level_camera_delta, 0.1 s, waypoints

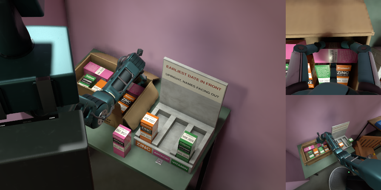R -17 1167 1061, 9 98 16, 48 10 -87, 57, tips 0 -34 151, 29 17 151, -37 21 153. Camera 2002, 2 76 65, 100 -3 0

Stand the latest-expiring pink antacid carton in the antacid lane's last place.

R500456500500500500486t500506498i492495497m518490496
